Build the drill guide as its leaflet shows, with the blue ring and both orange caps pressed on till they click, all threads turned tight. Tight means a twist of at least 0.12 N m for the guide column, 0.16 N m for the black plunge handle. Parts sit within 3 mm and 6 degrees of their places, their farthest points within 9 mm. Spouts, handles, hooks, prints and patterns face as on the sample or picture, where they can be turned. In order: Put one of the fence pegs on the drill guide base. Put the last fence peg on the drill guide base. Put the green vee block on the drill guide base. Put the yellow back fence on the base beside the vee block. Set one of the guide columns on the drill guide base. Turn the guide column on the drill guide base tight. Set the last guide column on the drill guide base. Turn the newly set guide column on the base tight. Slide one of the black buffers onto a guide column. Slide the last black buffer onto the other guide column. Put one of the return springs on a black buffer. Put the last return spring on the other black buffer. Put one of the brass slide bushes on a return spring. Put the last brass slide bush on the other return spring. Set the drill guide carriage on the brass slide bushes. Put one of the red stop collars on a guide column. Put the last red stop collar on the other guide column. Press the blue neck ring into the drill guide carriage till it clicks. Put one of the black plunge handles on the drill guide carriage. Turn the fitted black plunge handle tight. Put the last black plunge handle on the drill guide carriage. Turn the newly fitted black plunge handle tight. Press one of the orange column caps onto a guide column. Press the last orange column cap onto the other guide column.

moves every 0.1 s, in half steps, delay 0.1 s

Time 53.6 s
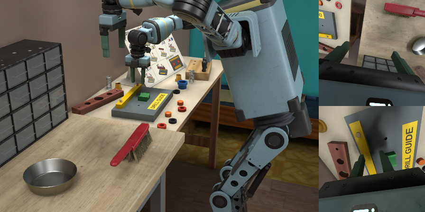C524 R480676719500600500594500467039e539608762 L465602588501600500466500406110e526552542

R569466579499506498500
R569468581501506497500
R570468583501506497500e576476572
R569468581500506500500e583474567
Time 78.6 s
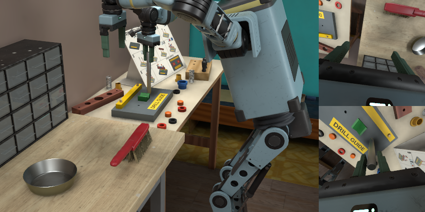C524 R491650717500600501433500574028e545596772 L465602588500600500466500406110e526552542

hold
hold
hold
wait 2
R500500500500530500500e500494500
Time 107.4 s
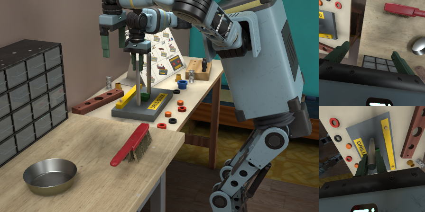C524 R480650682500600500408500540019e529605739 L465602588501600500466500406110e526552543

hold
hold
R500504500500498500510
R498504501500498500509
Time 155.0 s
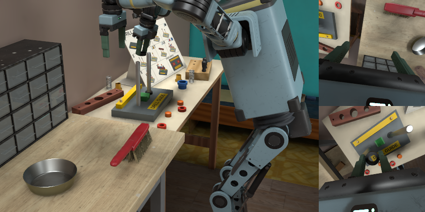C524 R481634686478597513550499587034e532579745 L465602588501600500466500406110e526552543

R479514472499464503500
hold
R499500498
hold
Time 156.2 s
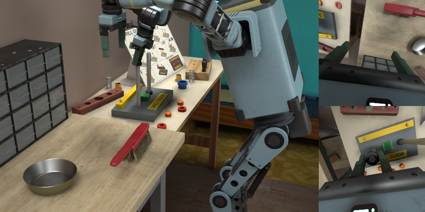C524 R478643682469594512536499593034e531585744 L465602588501600500466500406110e526552542

R498516501514500533500
R498516501514500533500
R498516501514500533500
R499514503512500534500
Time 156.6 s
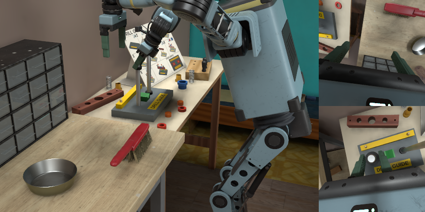C524 R478647682447582521536499593034e530585742 L465602588500600500466500406110e526552542

R501514502512500534500
R500516500511500532500
R500522500511500526500e492508477
R500536500503500507500e494514485
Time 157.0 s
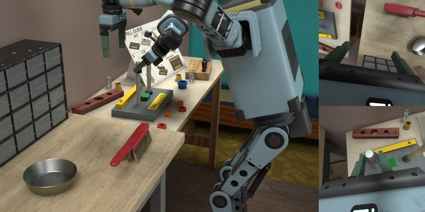C524 R478650682431567527536500593034e529586739 L465602588500600500466500406110e526552542

R498550501496500491500
R498562501495500489500
R499568503
R500572500
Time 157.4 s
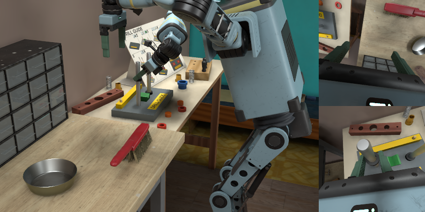C524 R478663683433569526536500593034e528593737 L465601588500600500466500406110e526552542

R500570500
R500570500
R500570500
R500568500
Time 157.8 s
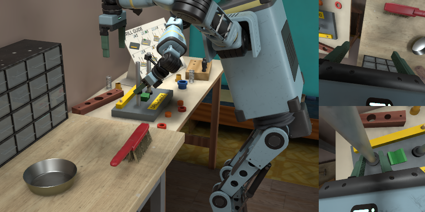C524 R478676683433569526536500593034e528601735 L465602588500600500466500406110e526552543

R500564500
R500550500
R500534500e502516488
R500516500
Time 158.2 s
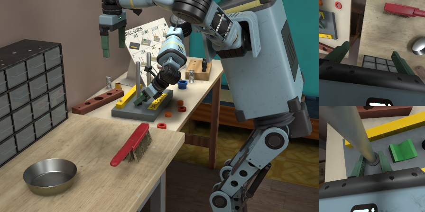C524 R478689683433569526536500593034e528610733 L465602588500600500466500406110e526552543

hold
R500502500
hold
R500502500499500498513
hold
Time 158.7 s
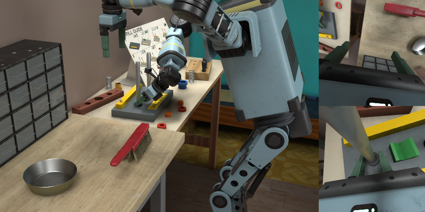C524 R478690683433569526536500593036e528610732 L465602588501600500466500406110e526552543

hold
hold
R502496499
R517482495
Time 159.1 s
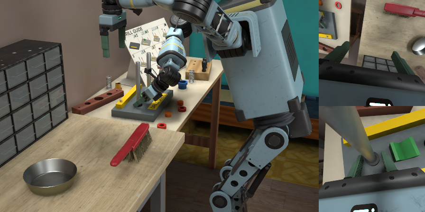C524 R478690683433570526536500593047e528610732 L465602588501600500466500406110e526552543

R532462489
R529434487
R518412492
R509400496
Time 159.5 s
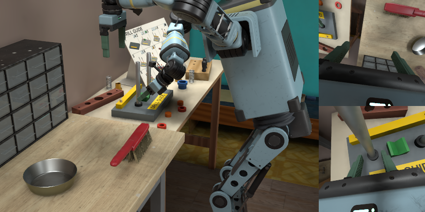C524 R484679680433570525535500594047e528605733 L465602588500600500466500406110e526552542

R504396498
R500392500
R500392500e507428512
R497392503502502499500
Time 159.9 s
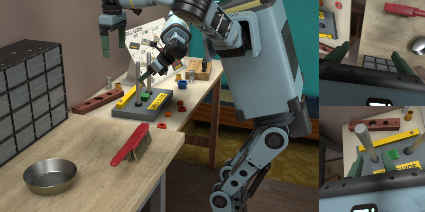C524 R484656680433570525535500593047e528592737 L465602588501600500466500406110e526552543

R491396510502506499500
R470418532500508500500
R446444558500508500500
R432472575500508500500
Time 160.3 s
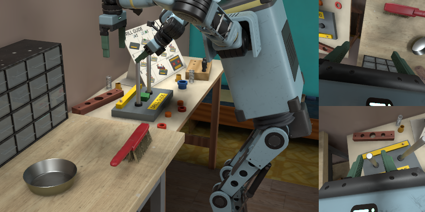C524 R480636685434570529539499592047e531579741 L465602588500600500466500406110e526552542

R428492581498508501500
R426500582499508503500
R428500581501508502503
R426500582500508500500e509502522
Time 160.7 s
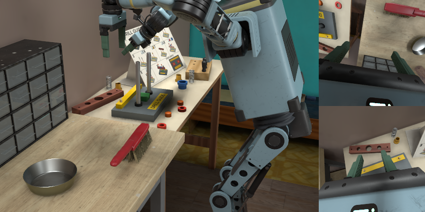C524 R464634702436569532545500589048e534579750 L465602588500600500466500406110e526552543

R426498582500508500500e507504517
R431496584501508502500
R440502589500508500500
R455500598500508500500
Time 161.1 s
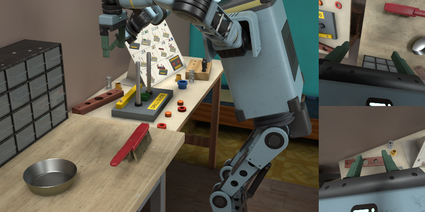C524 R449634720438569536550499586050e535581754 L465602588500600500466500406110e526552542

R470500602498506501500
R482502606499506503500
R490512604501508502500e521508539
R492544584500508500500e513520525
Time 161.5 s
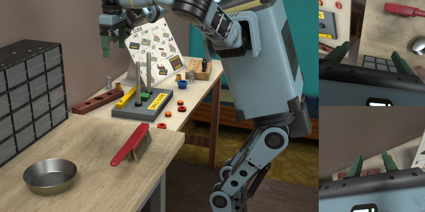C524 R443636746440569540556500583050e540584763 L465602588500600500466500406110e526552542

R494576557500508500500
R497598529
R499608509
R500608500
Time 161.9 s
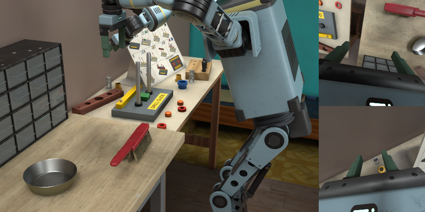C524 R442652753442570542558500581050e540591765 L465602588501600500466500406110e526552542

R500606500
R500592500e490550481
R499576498e492540482
R499542498e495522489
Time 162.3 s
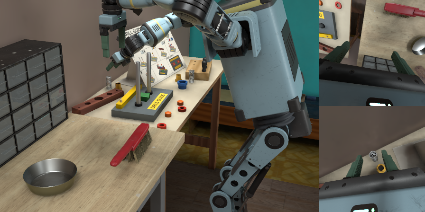C524 R442675753442570542559500581050e538606761 L465602588501600500466500406110e526552543

hold
R500498500
hold
R501504502
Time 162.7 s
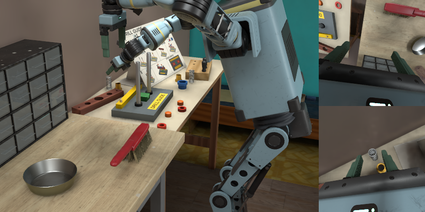C524 R442677753442569542558500581050e538607760 L465601588500600500466500406110e526552542

R493518505
R487532510
R483542512
R481544512
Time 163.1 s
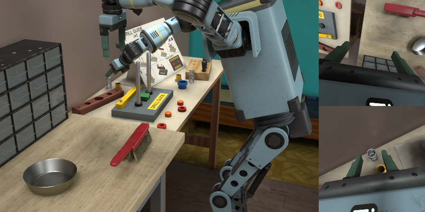C524 R440682755442570542558500581050e537610758 L465602588500600500466500406110e526552543

R483542512
R487532510
R492516506
hold
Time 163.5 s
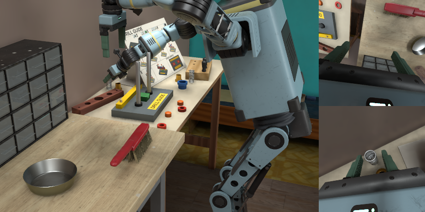C524 R437690757442570542558500581050e536617752 L465602588501600500466500406110e526552543

R500500500
R500500500500500500497
hold
R500500500500500500497
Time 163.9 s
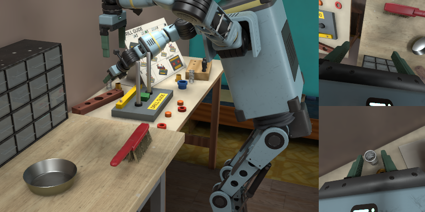C524 R437690757442570542558500581047e536617752 L465602588500600500466500406110e526552542

hold
R500500500500500500497
hold
R500500500500500500497
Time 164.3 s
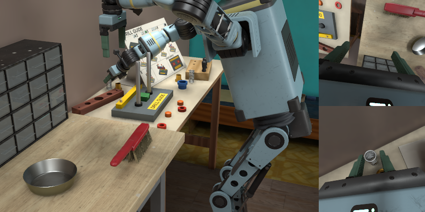C524 R437690757442570542558500581041e536617752 L465602588500600500466500406110e526552543

hold
R500500500500500500497
hold
R500500500500500500497
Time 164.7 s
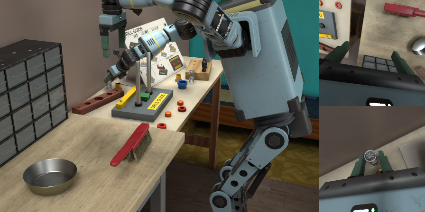C524 R437690757442570542558500581035e536617752 L465602588501600500466500406110e526552543

hold
R500500500500500500497
hold
R500500500500500500497
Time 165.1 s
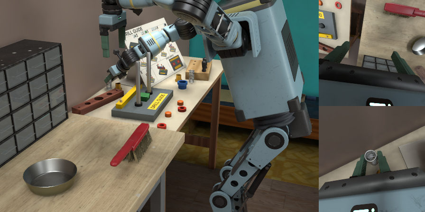C524 R437690757442570542558500581028e536617752 L465602588501600500466500406110e526552542

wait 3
R501474497500494500500
R505444491500488500500
R510416483500478500500
R518404471500470500500e525424563
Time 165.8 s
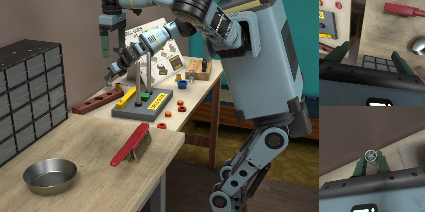C524 R437684756440569540555500584028e537613756 L465602588501600500466500406110e526552542

R522398465500466500500e530420559
R528400458500464500500e534426555
R539410455500464500500
R551414452500466500500
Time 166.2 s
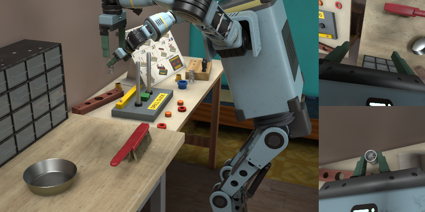C524 R442663749432569524534500594028e543597769 L465602588500600500466500406110e526552542

R559420451500466500500
R568426449499464498500
R572434450499464498500
R577438450500466500500
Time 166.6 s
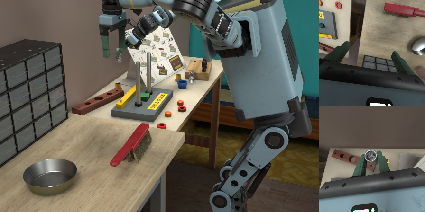C524 R454646738428569506508500600028e553586779 L465602588501600500466500406110e526552542

R580442448500466500500e553458532
R582442448500464500500e552454526
R586446446500464500500e551462522
R585454449499466498500
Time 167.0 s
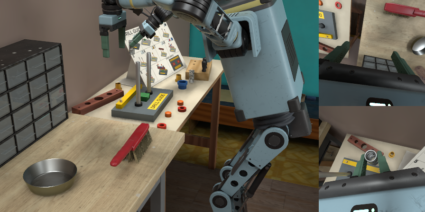C524 R474631726429569486480500598028e567575788 L465602588501600500466500406110e526552542

R576470454501470497500
R563486460500474500500
R537496475500484500500
hold
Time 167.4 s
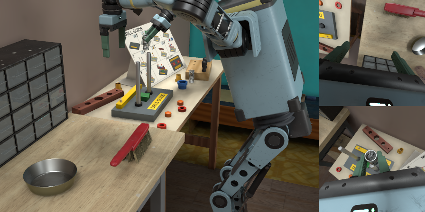C524 R489626717434569471460500592028e574572791 L465602588501600500466500406110e526552542

hold
hold
R501510497502500499500
R501520497
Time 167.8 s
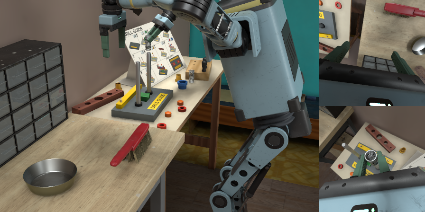C524 R489626717434570471459500591028e573573791 L465602588501600500466500406110e526552542

R502526499502500499500
R500528500
R500544500
R500560500
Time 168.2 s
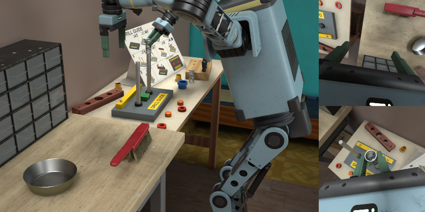C524 R490632716434570472459499591028e571576791 L465602588500600500466500406110e526552542

R500570500
R500570500
R500570500
R498570501
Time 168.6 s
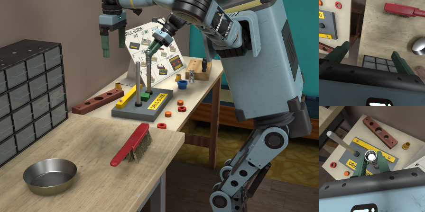C524 R490645716435570472459499591028e569584791 L465602588500600500466500406110e526552542

R498568501
R498570501
R498570501
R498570501
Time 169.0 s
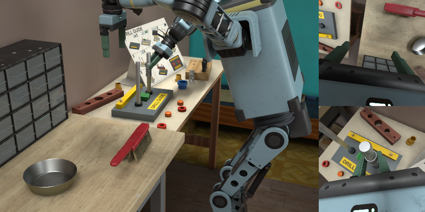C524 R490660716435570472459499591028e567595791 L465601588500600500466500406110e526552542

R498568501
R498562501
R498548501
R500532500
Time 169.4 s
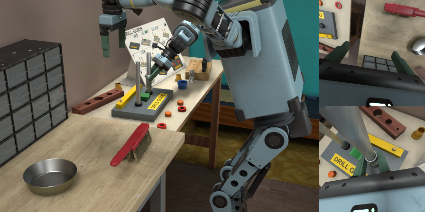C524 R490674716435570472459499591028e566605790 L465602588500600500466500406110e526552542

R500516500
hold
hold
R501506502501500497512
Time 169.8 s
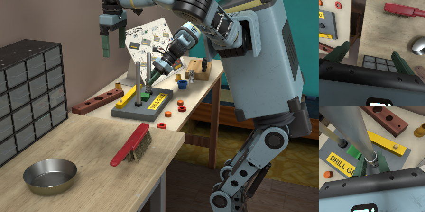C524 R490677716434570471459499591028e566608789 L465601588500600500466500406110e526552542

hold
hold
hold
R502496499
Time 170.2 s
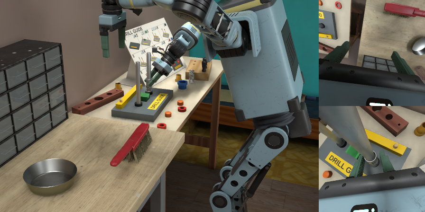C524 R490678716435570472459499591040e566608789 L465602588501600500466500406110e526552543

R508478503
R517456510500502500500
R528444519500508500500
R535446531501514497500
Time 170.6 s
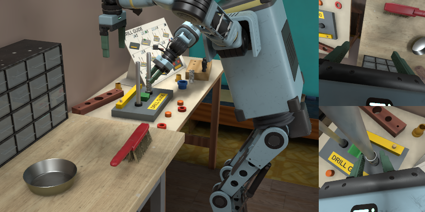C524 R492672718434570473460499592040e569603792 L465602588501600500466500406110e526552542

R545470550501532493500e537478521
R552494567502552488500
R558510575502560488500
R558512575502562488505
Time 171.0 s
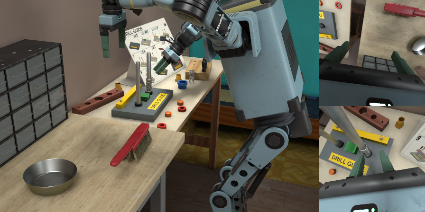C524 R501667727433574488482499598040e576600795 L465602588501600500466500406110e526552542

R560514574499564487500
R563514575497564488509
R563514575495562489500
R564516573495564489500
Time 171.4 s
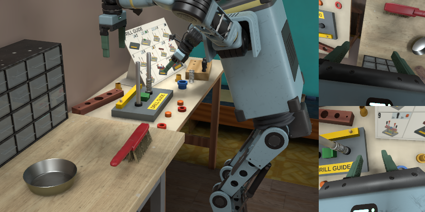C524 R516669745443580520533500594049e585604799 L465602588501600500466500406110e526552542

R565516570493564490500
R564514568493562490500e534500509
R565512570492562491500e541494511
R566514568490562491500e548494510
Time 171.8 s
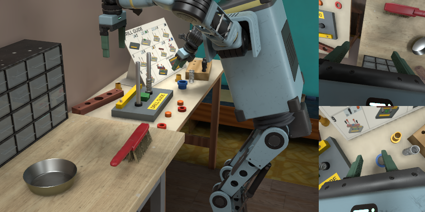C524 R528672759461584536568500573049e591605800 L465602588501600500466500406110e526552542

R565514566489562494500
R564514564490560496500
R559518557491552495500
R546516546492542497500
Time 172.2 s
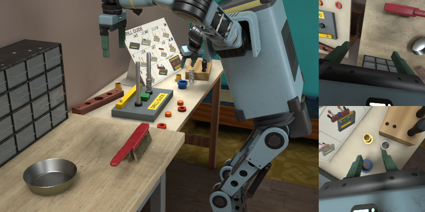C524 R542675773483589543594501535049e603604802 L465602588500600500466500406110e526552542

R526510526495524498500
hold
hold
R498500501
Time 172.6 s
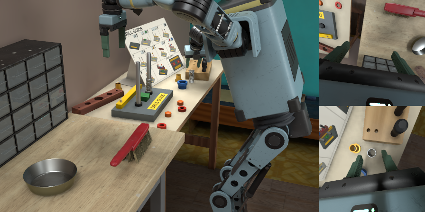C524 R548677779493591541599500516049e609604803 L465602588501600500466500406110e526552542

R498504501
R498518505
R497532508
R498542510
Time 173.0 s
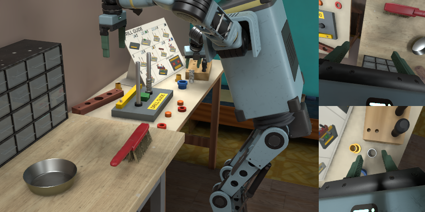C524 R548679780493591541599500516049e608604803 L465602588500600500466500406110e526552542

R498544512
R498540510501500502500
R497532508
R500518504
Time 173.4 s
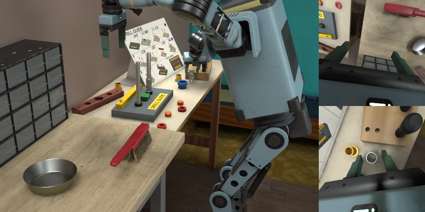C524 R547688782493591542599500516049e607608802 L465602588500600500466500406110e526552542

R501506502
hold
R500500500500500500497
hold
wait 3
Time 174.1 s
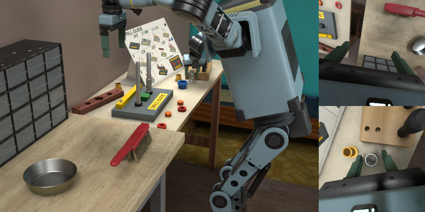C524 R547690783493591542599500516049e607608802 L465602588500600500466500406110e526552542

hold
R500500500500500500497
hold
R500500500500500500497
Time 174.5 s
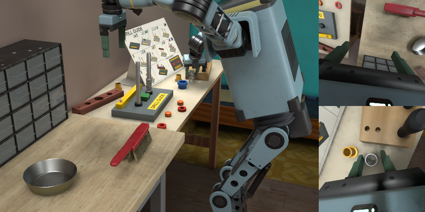C524 R547690783493591542599500516043e607608802 L465602588501600500466500406110e526552542

hold
R500500500500500500497
hold
R500500500500500500497
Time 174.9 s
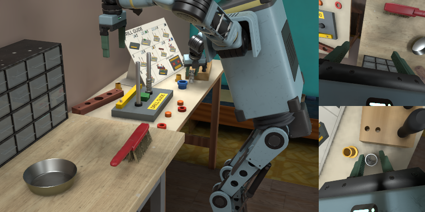C524 R547690783493591542599500516037e607608802 L465602588501600500466500406110e526552542

hold
R500500500500500500497
hold
R500500500500500500497
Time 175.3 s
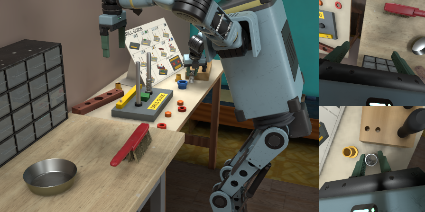C524 R547690783493591542599500516031e607608802 L465602588501600500466500406110e526552542

hold
R500500500500500500497
hold
hold
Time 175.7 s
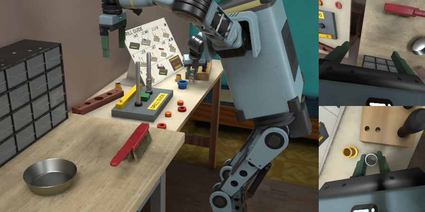C524 R547690783493591542599500516028e607608802 L465602588500600500466500406110e526552542

hold
R493478490500494500500
R484456478500488500500
R469444459500478500500e474482500
R454442439500470500500
